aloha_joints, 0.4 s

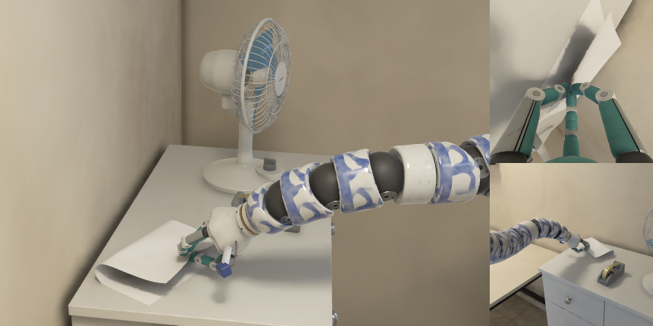R joints 9 11 -19 12 -68 -16 52, 951 -84 48, 73 -29 -62, 58 -23 78, 2, tips 0 -10 146, 7 4 145, -7 4 146. Torso joints 839. Camera 745 984 666, 9 -92 -38, -99 -11 3
[0.164, 0.201, -0.323, 0.205, -1.188, -0.287, 0.907, 0.01, 0.000, -0.010, 0.146, 0.007, 0.004, 0.145, -0.007, 0.004, 0.146, 0.839]

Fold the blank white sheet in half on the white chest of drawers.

[0.367, 0.275, -0.400, 0.115, -0.969, -0.343, 0.864, 0.00, 0.000, -0.009, 0.146, 0.006, 0.003, 0.145, -0.006, 0.003, 0.145, 0.840]
